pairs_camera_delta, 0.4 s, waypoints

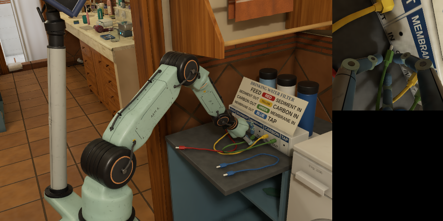R 378 115 1492, 65 39 65, 75 -17 -64, 32, tips 0 -19 147, 17 10 147, -30 17 146. Base. Camera 1487, -7 -91 -41

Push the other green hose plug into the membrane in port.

position x=+0 y=+1 z=-1 rotation rx=+0.0 ry=-0.1 rz=-0.1 grip=-1 thumb thumb_x=+0 thumb_y=+0 thumb_z=+0 index index_x=+0 index_y=+0 index_z=+0 middle middle_x=+0 middle_y=+0 middle_z=+0 | base forward=+0 left=+0 turn_left=+0.0
